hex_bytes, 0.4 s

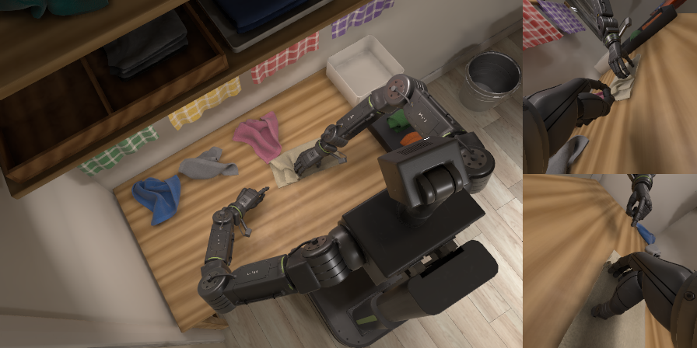R 37 1467 587, -7 100 -3, -92 -7 -39, 65, tips 13 0 104, 18 77 105, 3 78 105, -11 74 102, -23 76 91. L -151 1426 464, 21 93 31, -53 37 -76, 0, tips 28 -66 79, 24 -92 102, 4 -33 54, -9 -31 49, -19 -31 46. Base. Camera 2288, -9 93 36, 100 10 0

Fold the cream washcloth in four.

7F982E7FD80080080023E7FC8578147FD7DB8147FF7F28107FF7E98017FC8017FF800800800800800800FFF800800800800800800800800800800800800800800800800800800
